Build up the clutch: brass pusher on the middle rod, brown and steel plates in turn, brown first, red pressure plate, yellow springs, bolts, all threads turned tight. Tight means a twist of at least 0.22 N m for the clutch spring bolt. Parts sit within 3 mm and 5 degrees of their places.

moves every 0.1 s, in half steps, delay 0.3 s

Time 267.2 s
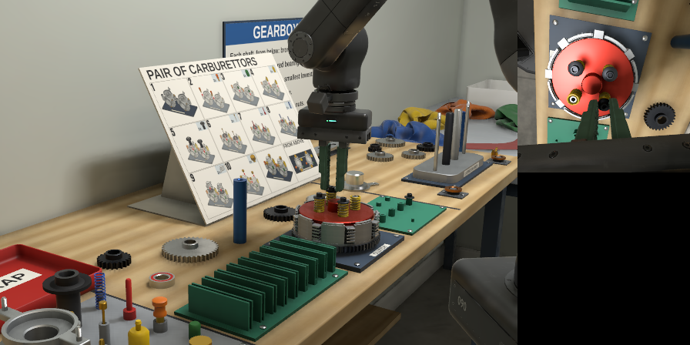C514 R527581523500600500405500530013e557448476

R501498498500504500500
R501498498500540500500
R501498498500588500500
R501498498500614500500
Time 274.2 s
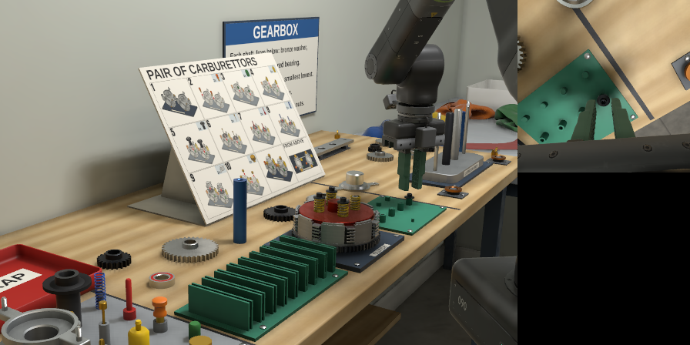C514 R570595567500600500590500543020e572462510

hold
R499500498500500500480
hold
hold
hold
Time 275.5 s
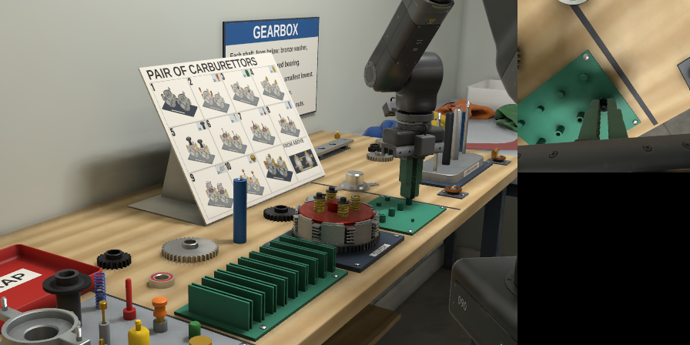C514 R570597567500600500590500543009e571464512

R452448426500448500500
R449460425500432500500
R457472435500416500500
R464482446500404500500
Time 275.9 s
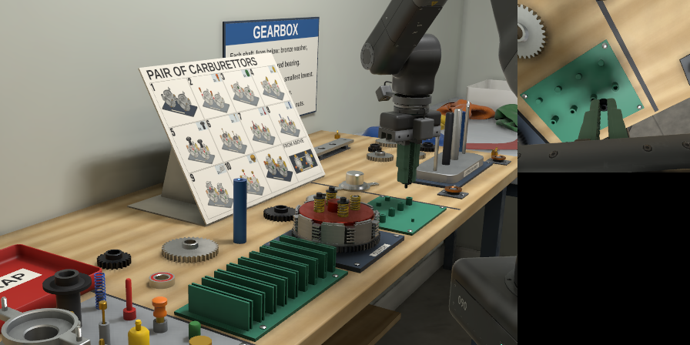C514 R565587560500600500584500554009e571456502

R468486453498396501500
R470486454498394501500
R473486456500394500500
R473488456500392500500
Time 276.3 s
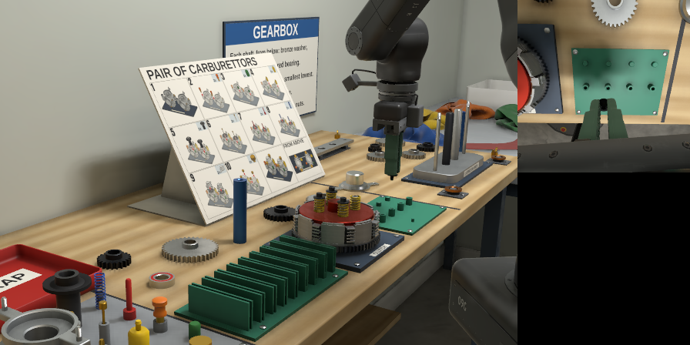C514 R557581548501600501546499589009e569450489

R471488456500392500500
R470488454500392500500
R473486456500394500500
R473486456498394501500
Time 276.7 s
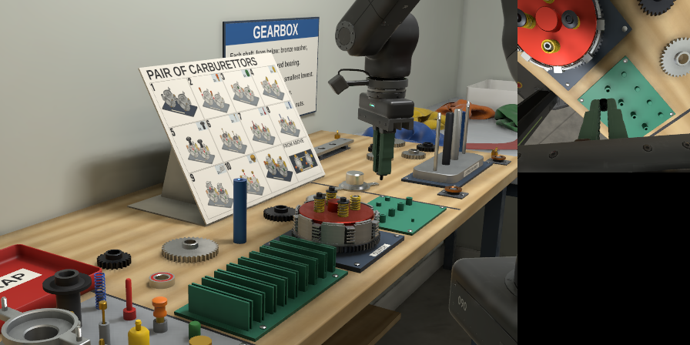C514 R549578537501600500459500591009e568447482

R471486456498392501500
R473488456500392500500
R473490456500398500500
R474494460498406501500
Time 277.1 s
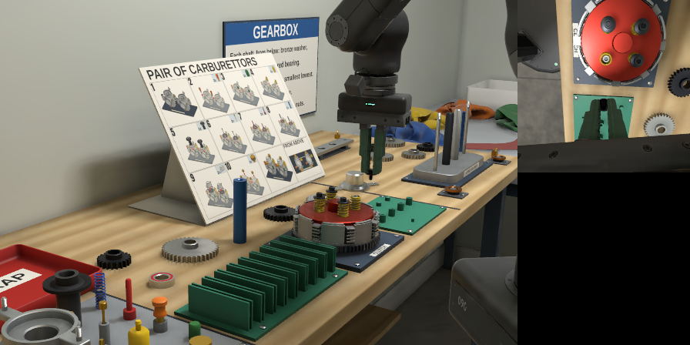C514 R543575527501600500406500534009e568445475

R484506471498432501500
R491516484501462502500
R496518493501484502500
R499512496500494500500
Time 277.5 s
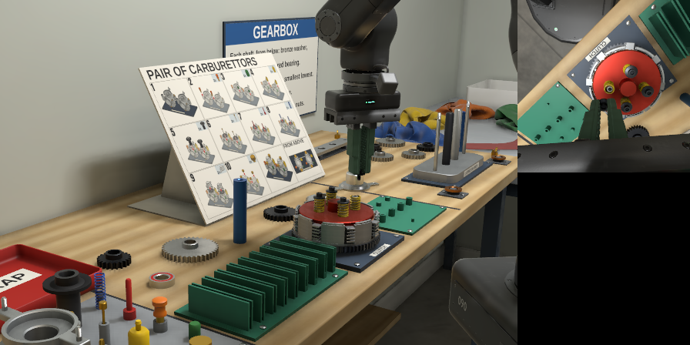C514 R538573519501600500406501467009e568443469

hold
hold
hold
R501502498
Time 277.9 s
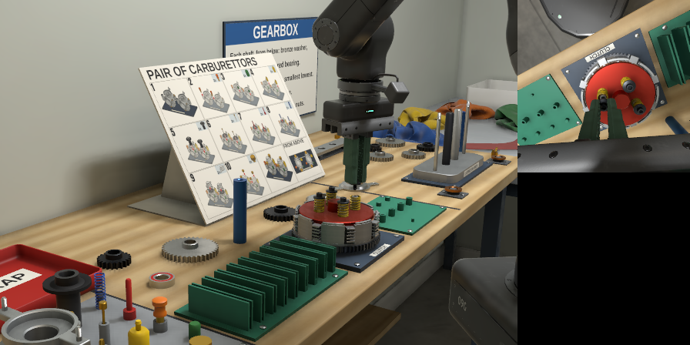C514 R536577516500600500418500443009e565444469

R502508499
R504514499
R503516497
R501512498
R501508498
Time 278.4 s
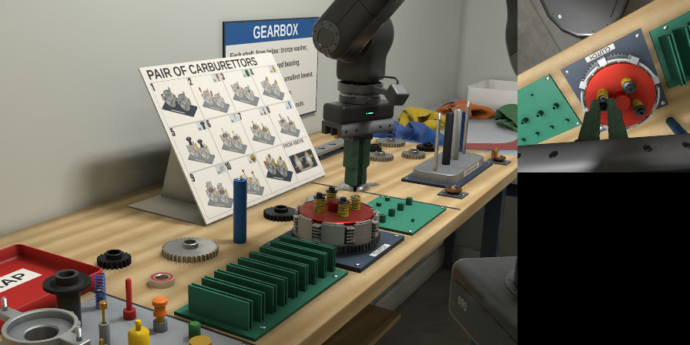C514 R536578517500600500418500443009e565444470

hold
hold
R501500498500550500500
R501500498500600500500
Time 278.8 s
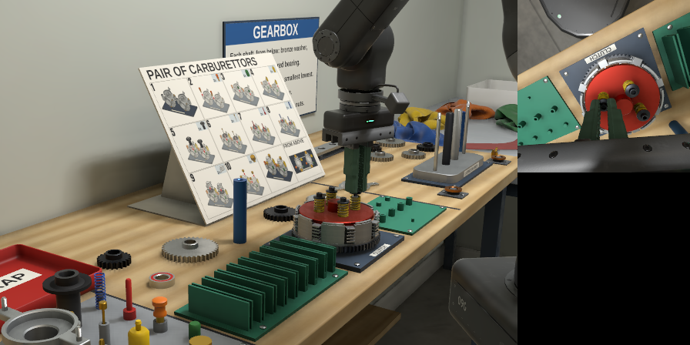C514 R536581516500600500418500443009e563445472

R501500498500618500500
R502500499500618500500
R502500499500618500500
R502500499500620500500
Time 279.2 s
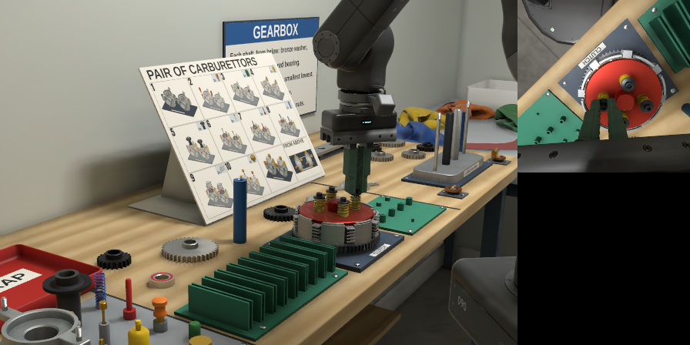C514 R536581516500600500403500476009e563445472

R502500499500620500500
R504500499500620500500
R503500497500620500500
R503500497500620500500
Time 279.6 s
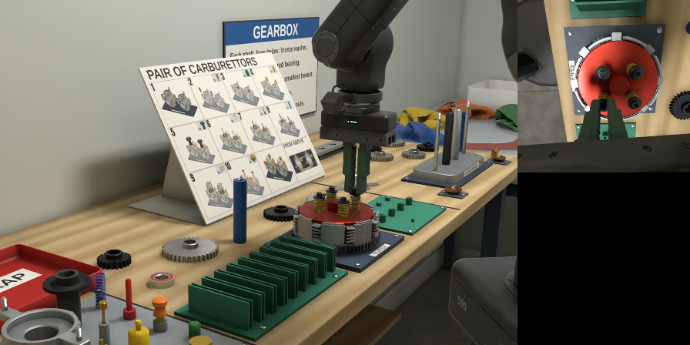C514 R536581516500600500420500560009e563445472

R503500497500620500500
R503500497500620500500
R503500497500620500500
R503500497500618500500
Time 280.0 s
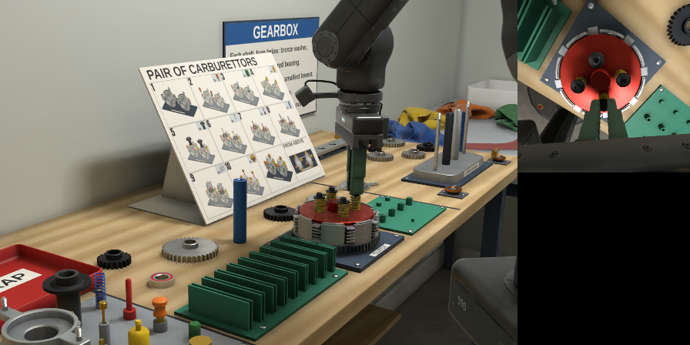C514 R536581517500600500498500600009e563445472

R503500497500618500500
R503500497500620500500
R503500497498620501500
R503500495498620501500
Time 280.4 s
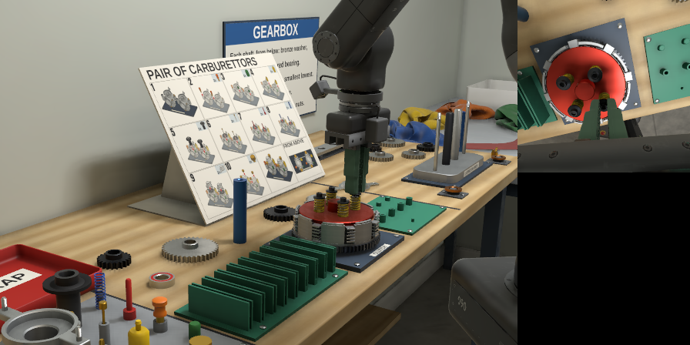C514 R536581517500600500577500564009e563445472

R503500495500620500500
R503500495500620500500
R501500496500620500500
R501500496498620501500
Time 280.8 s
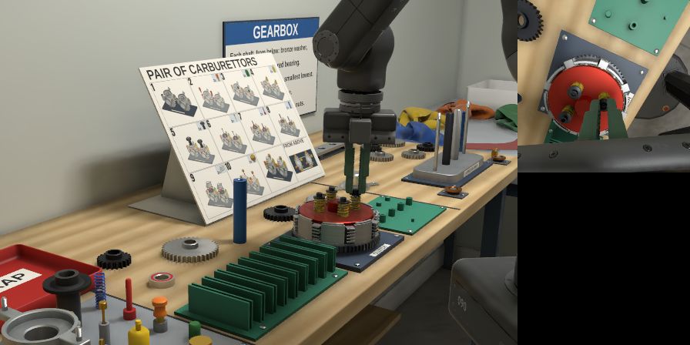C514 R536581517500600500598500480009e563445472

R501500498498618501500
R501500498500618500500
R501500498500620500500
R501500498500612500500
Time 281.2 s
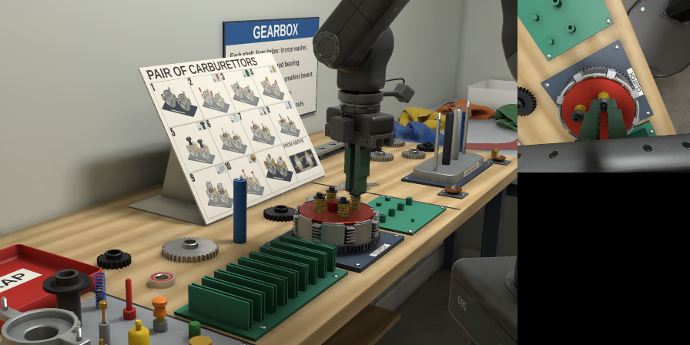C514 R536581517500600501555500416009e563445472

R501500498500570500500
hold
R501500498500504500500
hold
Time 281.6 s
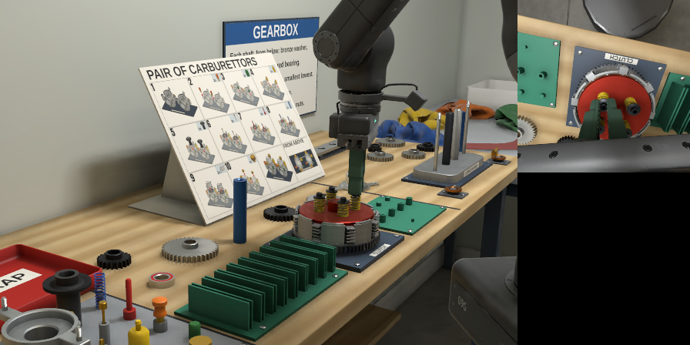C514 R536581517500600500461500408009e563445472

hold
R501500498500500500510
R501500498500500500505
hold
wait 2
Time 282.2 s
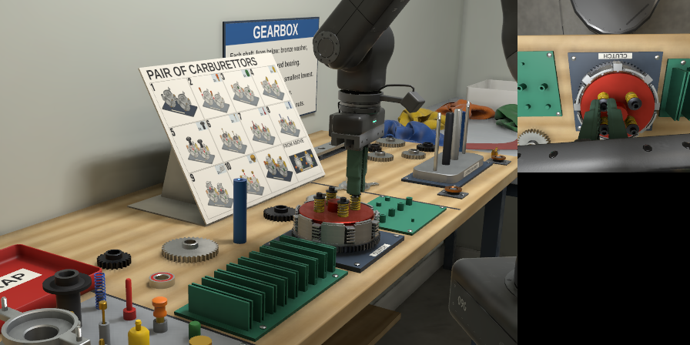C514 R536581517500600500451500413009e563445472

hold
R499498498500492500500
R499498498500450500500
R499500498500406500500
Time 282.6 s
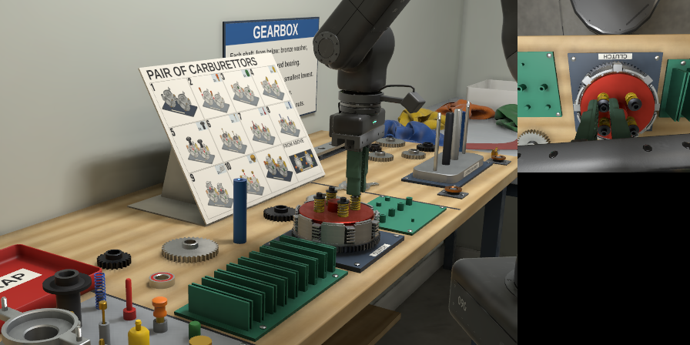C514 R536581516500600500451500413014e563445472

R502500499500386500500
R502498499500380500500
R501498498500380500500
R501500498500380500500
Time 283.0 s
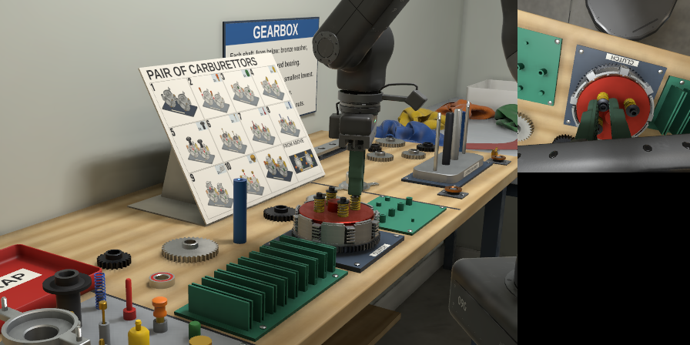C514 R536581516500600500485500401014e563445472

R501500498500380500500
R499498498500382500500
R499498498500382500500
R501500498500380500500
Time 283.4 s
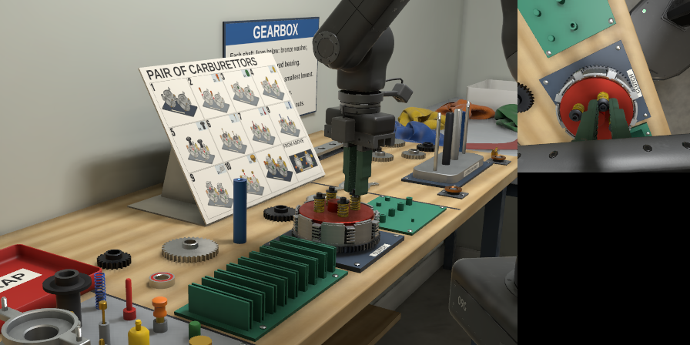C514 R536581516500600500568500427014e563445472

R502500499500380500500
R500498500500380500500
R499498498500380500500
R501500498500380500500
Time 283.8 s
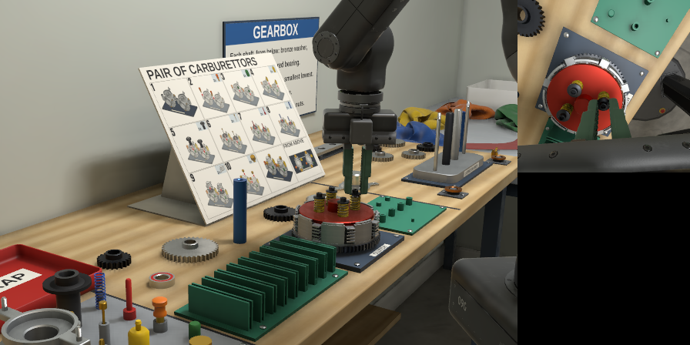C514 R536581516500600500600500507014e563445472

R501500498500382500500
R501498498500382500500
R501498498500380500500
R501500498500380500500
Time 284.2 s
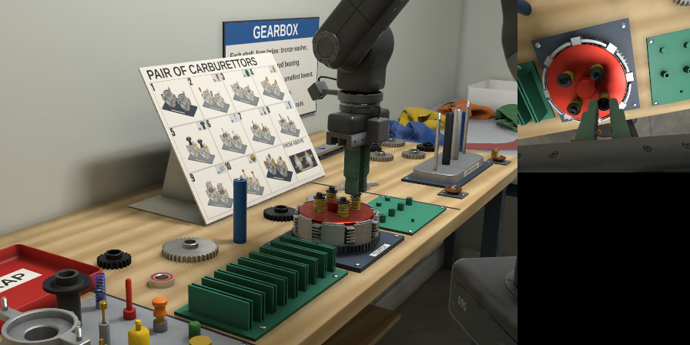C514 R536581516500600500565500576014e563445472

R500500500500380500500
R500498500500380500500
R501498498500382500500
R501500498500390500486
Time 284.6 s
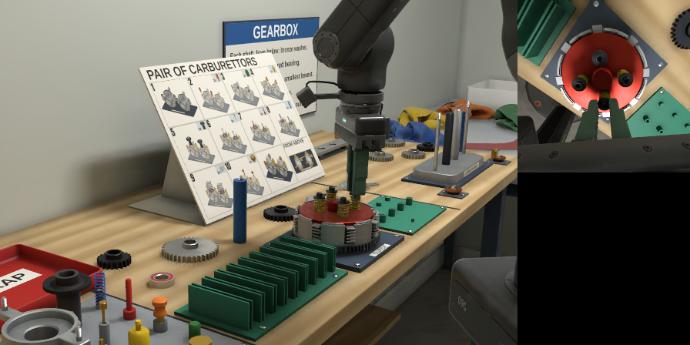C514 R536581516500600500471500596014e563445472

R501500498501430502500
R499498498501474502500
R501498498
hold
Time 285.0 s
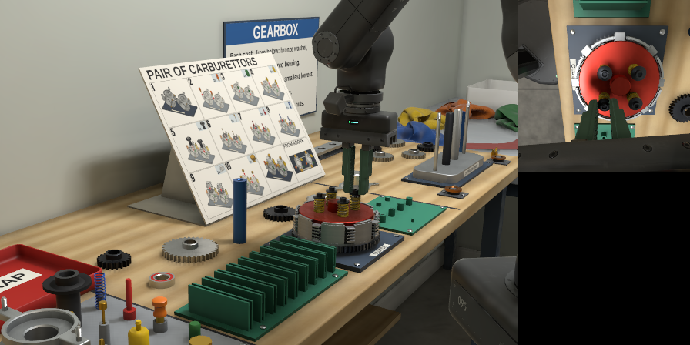C514 R536581516500600500408501539014e562445472

hold
R501500498500510500500
R501500498500550500500
R501500498499594498500
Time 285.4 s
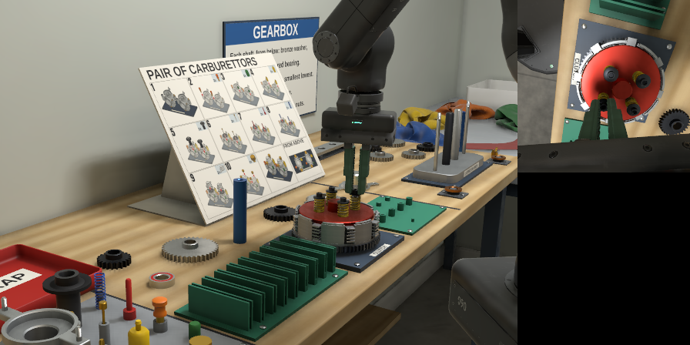C514 R536581517500600500404500528008e563445472

R501500498499616498500
R503500497500620500500
R503500497500618500500
R503500497500618500500
